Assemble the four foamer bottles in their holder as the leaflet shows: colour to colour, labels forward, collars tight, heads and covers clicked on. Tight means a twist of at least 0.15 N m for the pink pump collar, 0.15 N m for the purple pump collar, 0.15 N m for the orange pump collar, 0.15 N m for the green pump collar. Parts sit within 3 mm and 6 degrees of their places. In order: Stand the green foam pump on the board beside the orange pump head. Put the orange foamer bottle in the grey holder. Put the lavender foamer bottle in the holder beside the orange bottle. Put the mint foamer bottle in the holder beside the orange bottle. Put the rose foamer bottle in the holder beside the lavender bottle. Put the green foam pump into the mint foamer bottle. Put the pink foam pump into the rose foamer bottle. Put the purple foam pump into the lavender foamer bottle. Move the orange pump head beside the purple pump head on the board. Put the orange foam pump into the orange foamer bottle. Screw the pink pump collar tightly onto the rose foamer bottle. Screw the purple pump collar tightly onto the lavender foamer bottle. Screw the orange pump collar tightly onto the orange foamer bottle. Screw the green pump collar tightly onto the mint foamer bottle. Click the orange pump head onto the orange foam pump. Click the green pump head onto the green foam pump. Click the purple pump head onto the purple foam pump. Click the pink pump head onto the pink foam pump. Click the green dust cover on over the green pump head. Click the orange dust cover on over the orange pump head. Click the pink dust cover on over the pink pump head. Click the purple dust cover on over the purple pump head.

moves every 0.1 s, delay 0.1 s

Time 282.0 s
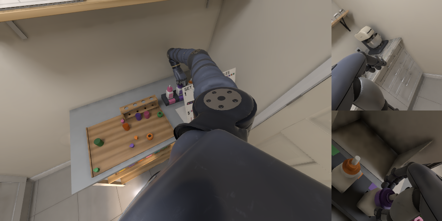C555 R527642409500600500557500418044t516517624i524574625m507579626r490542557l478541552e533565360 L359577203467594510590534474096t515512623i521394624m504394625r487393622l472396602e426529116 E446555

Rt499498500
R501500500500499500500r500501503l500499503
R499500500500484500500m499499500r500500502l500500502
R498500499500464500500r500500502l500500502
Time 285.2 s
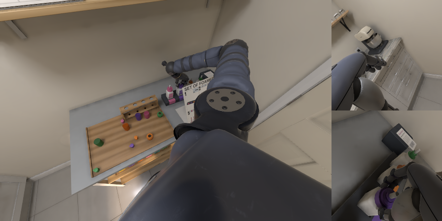C555 R525642409500600500581500559033t510522624i524569625m507573625r490541558l479540552e562554354 L359577203467594510590534474096t515512623i521394624m504394625r487393622l472396602e426529116 E446555

Rt511522495r499501499l500501499
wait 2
Rt512522494i498490497r500501499l500501499
Rt512521495
Rt506510498i499495499m499494498
Rt499500500i500500501m500501500r500499501l500499501
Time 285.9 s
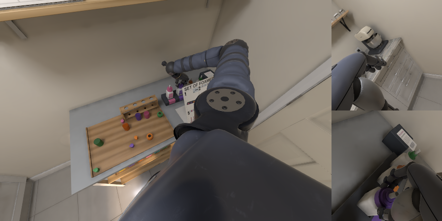C555 R525642409500600500580500560033t511522624i524569625m507573625r490542556l478542551e562554354 L359577203467594510590534474096t515512623i521394624m504394625r487393622l472396602e426529116 E446555

Rt499499500i500502500m500502500
Rt499497500i500503500m500502500
Rt500497500i500504500m500503500
Rt502492500i500510500m500508500r500500502l501500502
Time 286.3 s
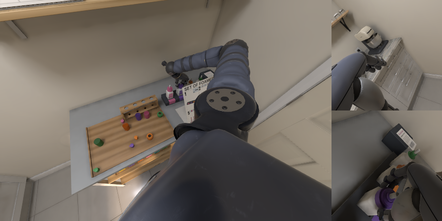C555 R525642409500600500580500560040t510519624i524572626m507576626r490541557l478541552e562554354 L359577203467594510590534474096t515512623i521394624m504394625r487393622l472396602e426529116 E446555

Rt503485500i499517500m500515500r500498503l501499504
Rt504486500i499516499r500499505l500499503
Rl501498503
Rl501499503
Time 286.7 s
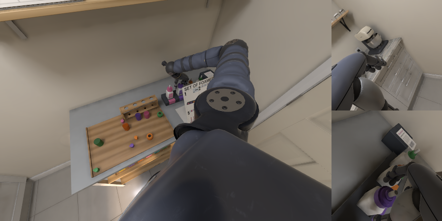C555 R525642409500600500580500559070t514505624i524590625m507590626r490540562l478539556e562554354 L359577203467594510590534474096t515512623i521394624m504394625r487393622l472396602e426529116 E446555

Rm499500500r500500502
Rr500500502
Rr500500502l500500502
Ri500499500r500500502
Rt501500500
hold
R500488500
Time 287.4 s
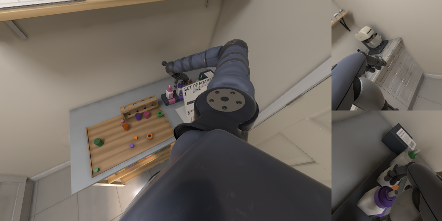C555 R525642409500600500580500560072t515503624i524590625m506590626r490540566l479539559e562554354 L359577203467594510590534474096t515512623i521394624m504394625r487393622l472396602e426529116 E446555

R500469500
R498460499500495500500
R495463496500487500500
R492471495500480500500
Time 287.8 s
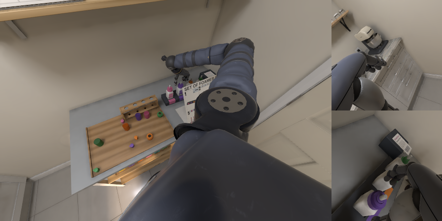C555 R525629409500600500577500564072t515503624i524590625m506590626r490540566l479539559e569550351 L359577203467594510590534474096t515512623i521394624m504394625r487393622l472396602e426529116 E446555

R489479495500475500500
R487485494500473500500
R485489493500472500500
R484491493500472501500
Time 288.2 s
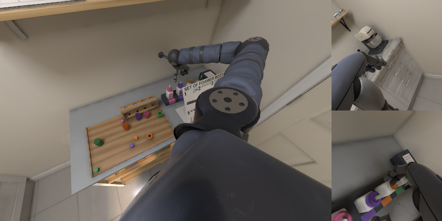C555 R520620406501600500547500588072t515503624i524590625m506590626r490540566l479539559e576549346 L359577203467594510590534474096t515512623i521394624m504394625r487393622l472396602e426529116 E446555

R483493492500472501500
R482496491500472500500
R482498491500472500500
R482499491500472501500
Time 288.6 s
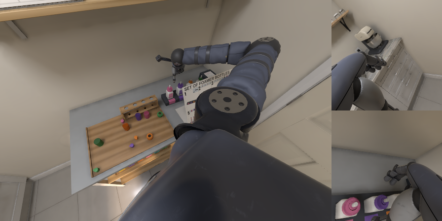C555 R513618403500600500511500599072t515503624i524590625m506590626r490540566l479539559e580548343 L359577203467594510590534474096t515512623i521394624m504394625r487393622l472396602e426529116 E446555

R482499491500472501500e507501495
R482500491500472500500e506502497
R482500490500472500500
R482500490500472501500
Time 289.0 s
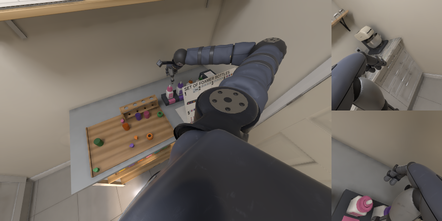C555 R503618399500600500463500593072t515503624i524590625m506590626r490540566l479539559e582547341 L359577203467594510590534474096t515512623i521394624m504394625r487393622l472396602e426529116 E446555

R483500489500472501500
R484500488500472500500
R485500487500472500500
R486500486500472500500
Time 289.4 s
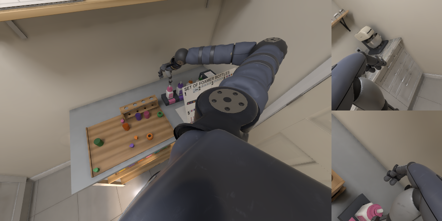C555 R496618394500600500428500569072t515503624i524590625m506590626r490540566l479539559e582547341 L359577203467594510590534474096t515512623i521394624m504394625r487393622l472396602e426529116 E446555

R486500485500472500500
R487499484500471500500
R489500483500471500500
R490500482500472500500
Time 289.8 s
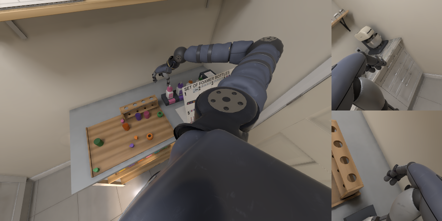C555 R490618387500600501406500533072t515503624i524590625m506590626r490540566l479539559e580547343 L359577203467594510590534474096t515512623i521394624m504394625r487393622l472396602e426529116 E446555

R491500482499472500500
R492500481499471500500
R492500480500471500500
R492500473500477500500
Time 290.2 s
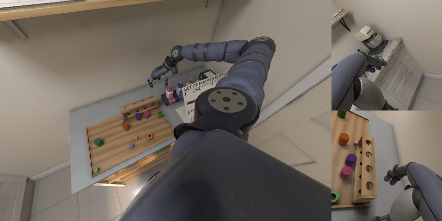C555 R486618378500600500400500490072t515503624i524590625m506590626r490540566l479539559e575548347 L359577203467594510590534474096t515512623i521394624m504394625r487393622l472396602e426529116 E446555

R491500463500486500500
R490500454500493500500
R489499449
R488499447
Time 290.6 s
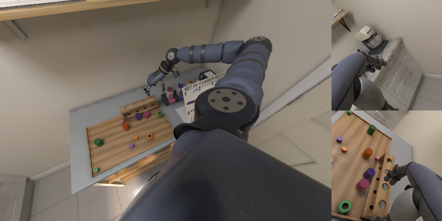C555 R482618361500600500404500471072t515503624i524590625m506590626r490540566l479539559e576548346 L359577203467594510590534474096t515512623i521394624m504394625r487393622l472396602e426529116 E446555

R487500447
R487501447
R487501447
R488507449
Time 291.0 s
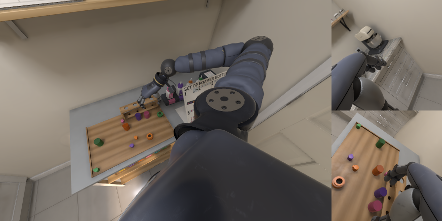C555 R476618338500600501404500471072t515503624i524590625m506590626r490540566l479539559e574549347 L359577203467594510590534474096t515512623i521394624m504394625r487393622l472396602e426529116 E446555

R489517453
R492530463e475511516
R494543476
R496550489
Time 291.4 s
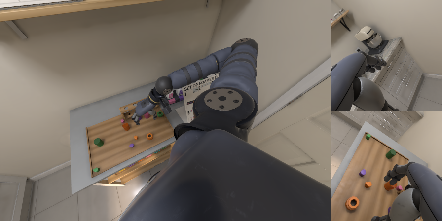C555 R472628320500600500404500471072t515503624i524590625m506590626r490540566l479539559e564554354 L359577203467594510590534474096t515512623i521394624m504394625r487393622l472396602e426529116 E446555

R500554496
R501553500
R501550500
R500536500
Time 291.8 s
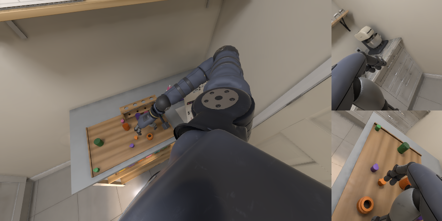C555 R471648317500600500404500471072t515503624i524590625m506590626r490540566l479539559e557561356 L359577203467594510590534474096t515512623i521394624m504394625r487393622l472396602e426529116 E446555

R500515500
R500502500
hold
Rt500502500i500498500
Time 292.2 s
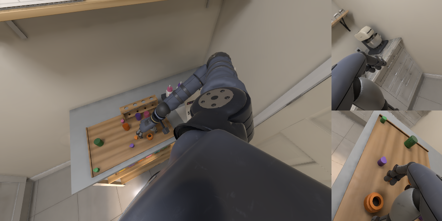C555 R471658317500600500404500471072t515503624i524590625m506590626r490540566l479539559e554566356 L359577203467594510590534474096t515512623i521394624m504394625r487393622l472396602e426529116 E446555

R501505501t500511500i500489500m500491499
R502513501t500514500i500487500m500488499
R502518501500499500500t500513500i500487500m500488500
R501519500t500511500i500488500m500488500
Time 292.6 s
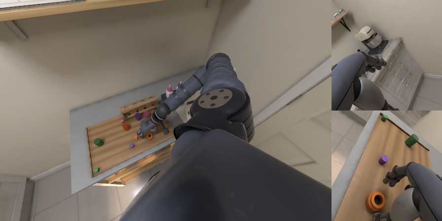C555 R472662318500600500404500471051t515514624i524579625m506581625r490540566l479539559e553568356 L359577203467594510590534474096t515512623i521394624m504394625r487393622l472396602e426529116 E446555

R501515500t500509500i500494500m500489500
R501510500i500496500m500495500
R500505500t500498500i500500501
R500503500t501511498i499494499m500496499r500501499l500501499
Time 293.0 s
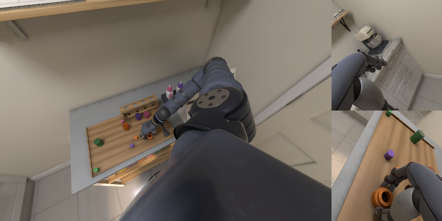C555 R472667318500600500405500470037t515520625i524572625m506572625r490540566l479539559e551571355 L359577203467594510590534474096t515512623i521394624m504394625r487393622l472396602e426529116 E446555

Rt502524494i499488497m500490497r500500497l501500498
Rt503532490i498484495m500486495l501500497
Rr500500497l501500497
Rt503531490i498483496m500484495r500500497
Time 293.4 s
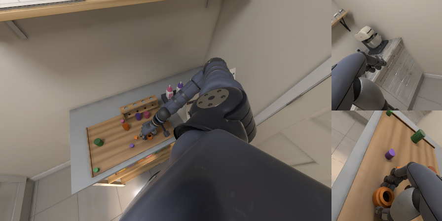C555 R472667318500600500404500470033t515522624i524570625m506571625r490540563l479539557e551571355 L359577203467594510590534474096t515512623i521394624m504394625r487393622l472396602e426529116 E446555

Ri498484496m499485495r500500497l500500498
Rt503529491r500500497l500500498
Rt502526492i498486496m500487496l500501498
Rt502523494i498487497m500489497r500501497l500501498
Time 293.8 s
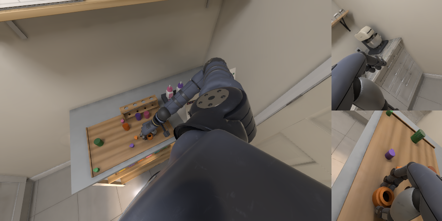C555 R472667318500600500404500470033t515522624i524570625m505570625r490540559l479539554e551571355 L359577203467594510590534474096t515512623i521394624m504394625r487393622l472396602e426529116 E446555

Rt502520495i498489497m500490497l500501498
R500491501t502518496i498490498m500491498l500501498
R500476501t502517496r500501499
R500462500m500492497l500501499e510475503
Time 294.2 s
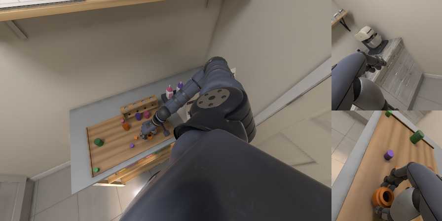C555 R472664318500600500404500470034t515521624i524570625m506570625r490541557l478541552e552570355 L359577203467594510590534474096t515512623i521394624m504394625r487393622l472396602e426529116 E446555

R501452499t501517496i499490498m500492497r499501499e513472501
R500447500500501500500r499501499e518473498
R500446500500503500500t501518496r499502499e521478494
R502448503499508500500t501519495i498489497m500491497e525480491
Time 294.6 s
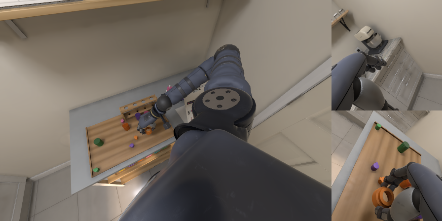C555 R472640318499600501404500473034t516521624i524570626m506570625r490542556l478542551e561556355 L359577203467594510590534474096t515512623i521394624m504394625r487393622l472396602e426529116 E446555

R506451510499514500500
R511459521500518500500
R517470532500519499500t501521495
R520482541500518500500t501523494i499488497m500490497
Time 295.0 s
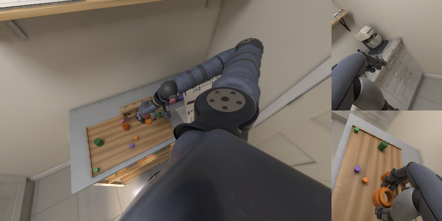C555 R477622327500600500400500497034t515521624i524570625m506570625r490543556l478542551e575549347 L359577203467594510590534474096t515512623i521394624m504394625r487393622l472396602e426529116 E446555

R522493546500518500500t501524494
R523499547500519500500
R524500547500519500500t502523494
R524500547500518500500
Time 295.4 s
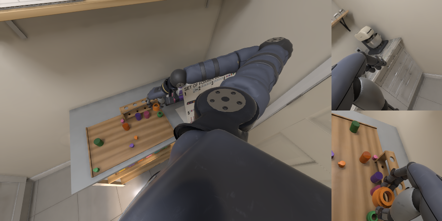C555 R487620347499600500403499525034t515522624i524570625m506570625r490543556l478542551e586545337 L359577203467594510590534474096t515512623i521394624m504394625r487393622l472396602e426529116 E446555

R524500546500518499500t502521495e512499487
R523500546500518499500e509502490
R523500546500519500500
R525501546501519500500
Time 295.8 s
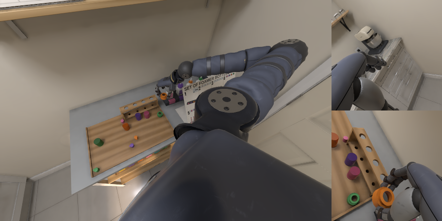C555 R496620365500600499412500548034t515521624i524570625m506570625r490543556l478542551e590545333 L359577203467594510590534474096t515512623i521394624m504394625r487393622l472396602e426529116 E446555

R527500545501518500500
R529500543500518500500t503520495i498489497
R532500541500519499500e505502495
R535500538501519499500
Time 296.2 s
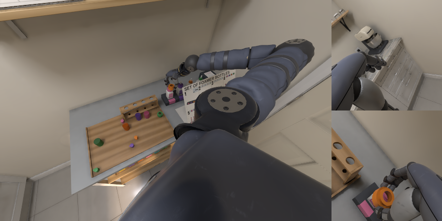C555 R511620386500600499432500573034t515521624i524570625m506570625r490543556l478542551e592545330 L359577203467594510590534474096t515512623i521394624m504394625r487393622l472396602e426529116 E446555

R538500536501518500500
R540500534500518500500
R540500532500519500500t501521495
R540501532501518499500e501503499
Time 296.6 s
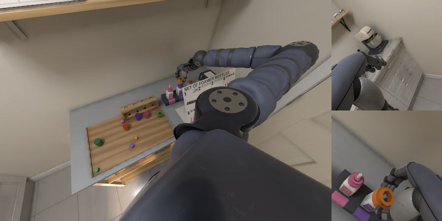C555 R528620402499600499456500590034t516521624i524570625m506570625r490543556l478542551e594544328 L359577203467594510590534474096t515512623i521394624m504394625r487393622l472396602e426529116 E446555

R540503532501518499500e500504500
R537511530500518500500e496504506
R533523527500518500500e493505510
R522531519501514500500
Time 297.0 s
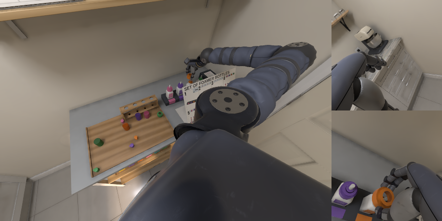C555 R544626415499600500482500598034t516521624i524570625m506570625r490543556l478542551e592546330 L359577203467594510590534474096t515512623i521394624m504394625r487393622l472396602e426529116 E446555

R510535508
R502526501500501499500
R500511499
hold
